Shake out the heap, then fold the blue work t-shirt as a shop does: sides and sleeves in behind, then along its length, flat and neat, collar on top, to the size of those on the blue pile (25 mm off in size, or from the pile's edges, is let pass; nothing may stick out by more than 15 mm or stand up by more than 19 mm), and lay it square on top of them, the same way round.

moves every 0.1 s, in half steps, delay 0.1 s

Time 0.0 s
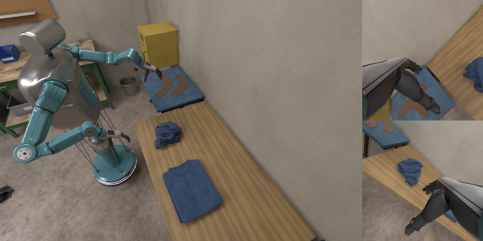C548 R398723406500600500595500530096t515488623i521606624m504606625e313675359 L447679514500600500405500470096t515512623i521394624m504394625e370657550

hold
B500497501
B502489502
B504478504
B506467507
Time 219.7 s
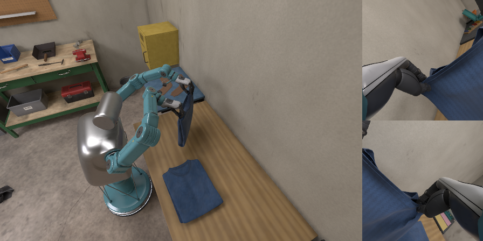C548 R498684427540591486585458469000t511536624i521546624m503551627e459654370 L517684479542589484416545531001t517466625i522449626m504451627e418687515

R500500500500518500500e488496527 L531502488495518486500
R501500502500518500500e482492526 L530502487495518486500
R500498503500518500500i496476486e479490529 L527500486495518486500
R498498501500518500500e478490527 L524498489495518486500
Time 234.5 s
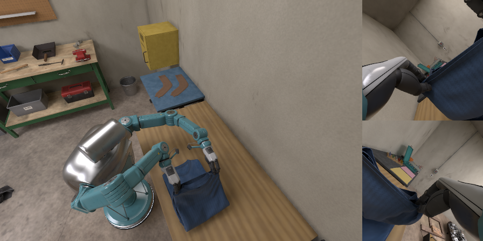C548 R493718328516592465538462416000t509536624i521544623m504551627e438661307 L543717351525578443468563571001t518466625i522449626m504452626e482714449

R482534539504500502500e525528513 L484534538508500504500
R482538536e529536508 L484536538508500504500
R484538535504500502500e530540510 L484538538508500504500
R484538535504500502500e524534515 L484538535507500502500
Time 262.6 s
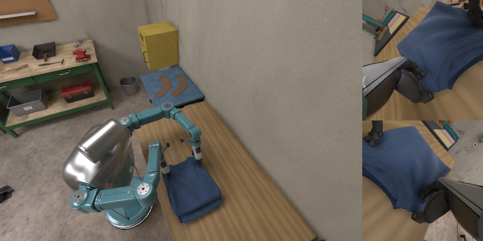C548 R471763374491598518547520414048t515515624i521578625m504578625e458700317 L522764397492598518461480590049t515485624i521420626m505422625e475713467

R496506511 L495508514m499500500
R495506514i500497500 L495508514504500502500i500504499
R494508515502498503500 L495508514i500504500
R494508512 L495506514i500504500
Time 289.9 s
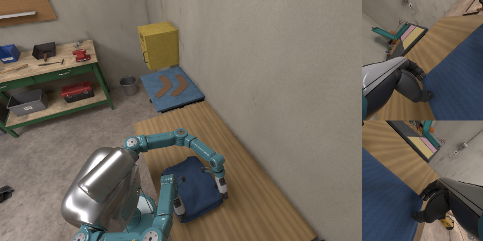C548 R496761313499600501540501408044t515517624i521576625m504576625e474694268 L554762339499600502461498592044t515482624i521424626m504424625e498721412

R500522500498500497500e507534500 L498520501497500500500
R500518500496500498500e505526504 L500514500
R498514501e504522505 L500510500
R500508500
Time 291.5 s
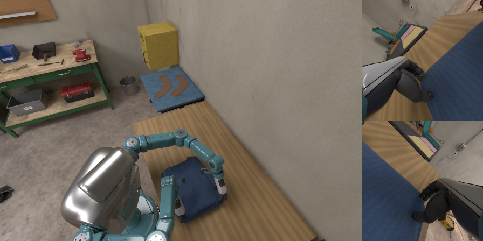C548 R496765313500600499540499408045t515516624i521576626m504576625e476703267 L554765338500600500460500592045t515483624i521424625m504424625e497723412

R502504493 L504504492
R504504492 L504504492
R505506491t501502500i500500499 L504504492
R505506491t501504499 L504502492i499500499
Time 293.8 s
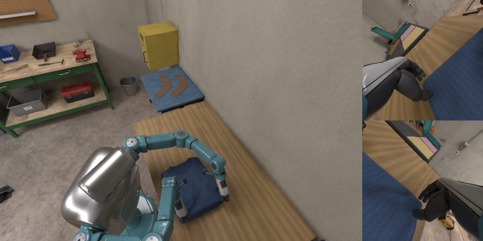C548 R498759310498600503540503408032t515523624i521569625m504570625e473693264 L554760335499600503461497592042t515480624i521423626m504424625e499720408

R543502457504500502500 L506500442504500502500
R534504466504500502500 L505500454504500502500
R516508485 L503504478
R503514498 L502512496
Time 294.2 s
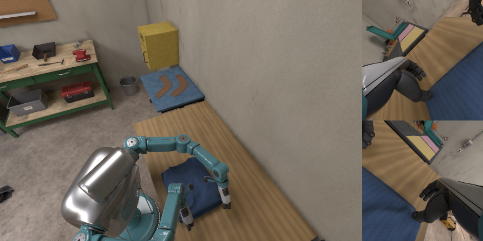C548 R506759302497600507540507408044t515517624i521576625m504576625e472693257 L555760325497600507461493592044t515482624i521423626m504424625e501718396

R500520500 L501518502
R500528500 L500526500
R500534500 L500530500
R500528500 L500524500
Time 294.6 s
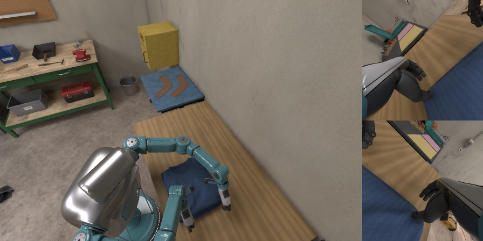C548 R506764302497600506540507408044t515517624i521576625m504576625e473696257 L555764324497600506461493592044t515482624i521423626m504424625e501721396

hold
Lt499501500
R500504500t500501500
hold
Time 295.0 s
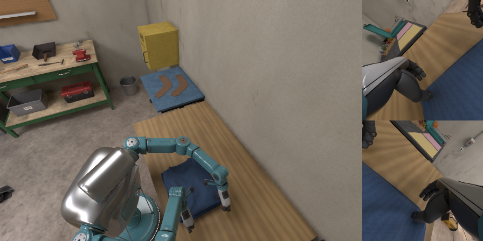C548 R506766303497600507540507409044t515517624i521576625m504576625e473697257 L555766324497600507461493592044t515483624i521423626m504424625e501721396

hold
R498506501 L500506503
R498506504 L498506504
R496506505t500501500 L498506507
R496506505 L499506508
R496506505 L499506508
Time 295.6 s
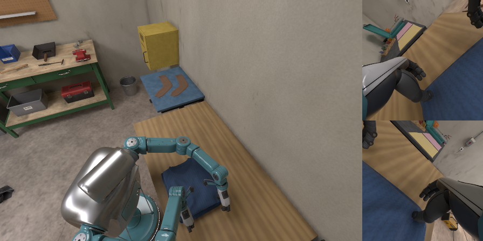C548 R506766303497600507540507408043t515518624i521576625m504576625e473697258 L555766325497600507461493592043t515481624i521423626m504424625e501721397

R496506508 L499506508t500503501
R496506508t500498501 L497506510t499504501
R495506509t499496501 L497506510t499505501
R496506511 L497506510t499506501
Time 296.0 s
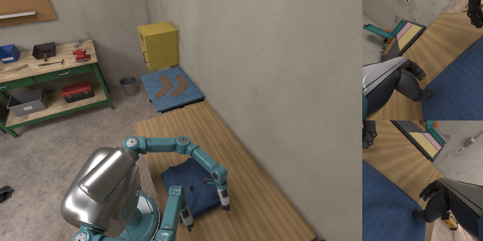C548 R505766304497600507540507408040t515521624i521576625m504576625e474697259 L555766326497600506461493592041t515479624i521423626m504424625e500722398

R494506512t499493501 L497506512t500507500
R494506512t500492501 L495506514t500507500
R493506513t500490501 L495506514t500507500
R494506515t500490501 L497506512t500507501
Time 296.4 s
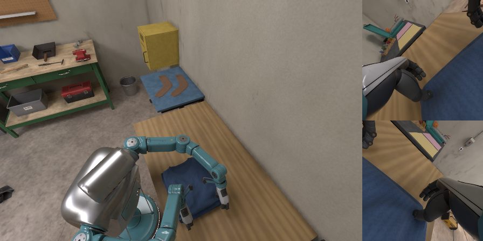C548 R504766306498600507539507408039t515522624i521576625m504576625e474697260 L554766328497600507461493592043t515481624i521423626m504424625e500722401

R494506515t500489501 L497506512
hold
Rt500490500
hold
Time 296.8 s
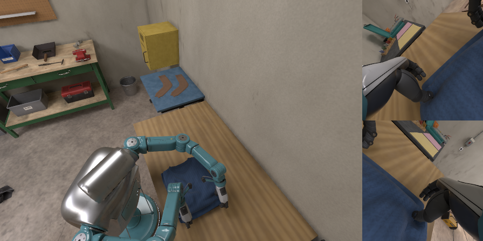C548 R503766307497600507540507408043t515518624i521576625m504576625e474697261 L553766329497600507461493592045t515483625i521423626m504424625e500722402

Lt501505500
hold
Rt500495501
Rt500495501 Lt501504500i500501500m500501500
R498506504501500502500t500503500i500495500m500496500 L500506503503500500500t500496500i500506500m500505500
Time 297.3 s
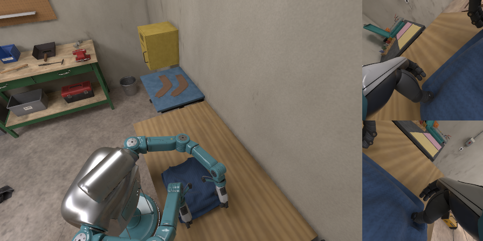C548 R503766308497600507540507408046t515515625i521576625m504576625e474697261 L553766329497600507461493592045t515484624i521423626m504424625e500722402

R500506503505500504500t500504500 L500506503505500504500
R500506503508500504500t500505500m500496501 L498506504508500504500t500496500i500506500m500505500
R500506503508500504500t500504500i500496500m500496500 L498506504508500504500t500496500i500506500m500505500
R498506504508500504500t500504500i500496500m500496500 L498504504508500504500t500496500i500506500m500505500
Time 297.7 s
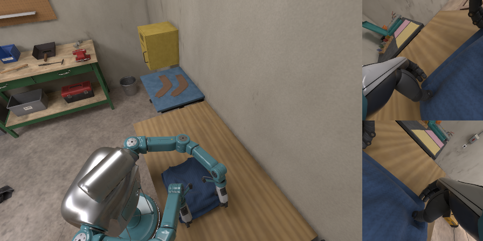C548 R503766308495599512539513409037t515520624i521572625m504571625e474698259 L553766330495599512461487591033t515479624i521431626m504430625e500721400

R498506507508500504500t500505500i500495500m500495500 L498504507508500504500t501496500i500506500m500505500
R496506508508500504500t500505500i500495500m500495500 L499504508508500504500t501496500i500506500m500505500
R496504508508500504500t500505500i500496500m500495500 L498504507508500504500t500496500i500506500m500505500
R495504506509498505500t500504500i500496500m500495500 L498502507508500504500t500497501i500506500m500505500
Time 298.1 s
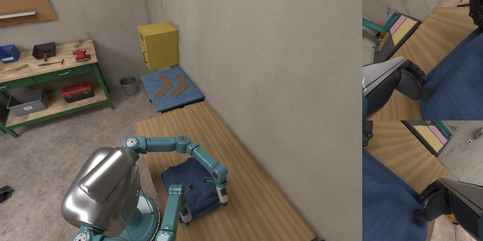C548 R503766310493598518539519410025t515525624i521566625m504565625e474699257 L552767332492598518462481590020t515473624i521439626m504436625e501720398

R496504505509498505500t500504500i500496500m500495500e498500491 L498502507510498503500t500497501i500507500m500505500
R496504505509500505500t500504500i500496500m500495500 L498502504510500503500t500497501i500507500m500505500
R498504507508500504500t500504500i500496500m500495500 L498504504509500505500t500495500i500507499m500505500
R496504505508500504500t500504500i500496500m500495500 L499504506509500505500t500495500i500508499m500505500
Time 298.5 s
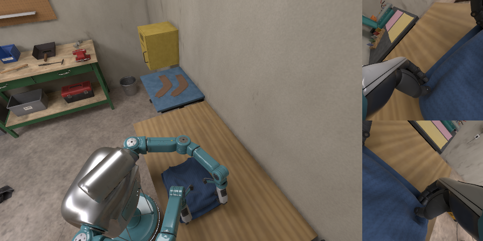C548 R502767311490597524538526411014t515531624i521561625m504559625e473699255 L552767333490596524462474589009t515468625i522445626m504442626e501718395

R496504505509500505500t500504500i500496500m500495500 L499502506508500504500t500494500i500507499m500506500
R496504505509500505500t500504500i500495500m500495500 L499502506508500504500t500493499i499507498m500506499
R498504504509500505500t500504500i500495500m500495500 L500502503510500503500t500492499m500507499
R500502503507500502500t500505500i500495500m500494500 L500502503507500502500t501496499i499502499m500507499
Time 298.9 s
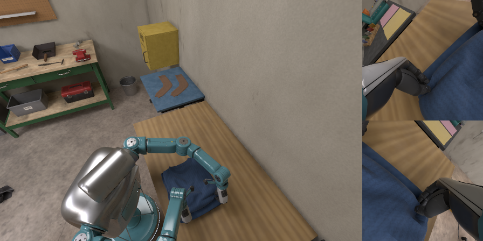C548 R502767312487595530537533413006t516534624i521556626m504554626e473700253 L551766333487594530463467587003t514467626i521451625m504448626e501717391

R500502503t499505500i500494500m500494500 L500504503t501494498i500502499m500504499
Rt499506499i500494499m500494499 Lt502477493i499512495m501506497
Rt500504499i500493498 Lt504463485i497521490m501509494
Rt501512496i499492497m500495497 Lt506454476i495525485m501512492
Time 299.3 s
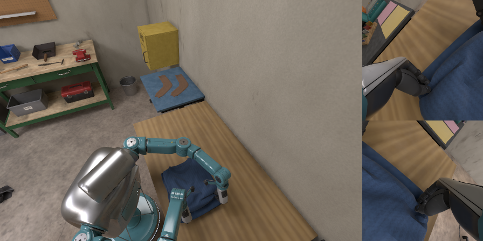C548 R502766312487594531537534414001t515535625i521552626m504550627e473700252 L551766334486594532463466586000t515468626i523454624m505451625e501717391

Rt502527489i498483492m501490494 Li494524486
Rt505539480i497475487m501486491
Rt505541478i497474485m502485491 Li496525485
Ri496475486m501485491 Lt506456477
hold
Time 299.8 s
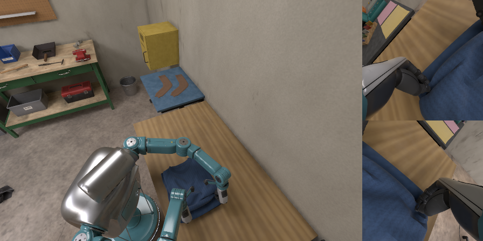C548 R502766312487594531537534414000t515537625i521550625m504549626e473701252 L551766334486594532463466586000t515466625i521452625m504452624e501717391

Ri497474486 Li496526485
hold
hold
R500500500 L502502499
R500496500m502485491 L502498499
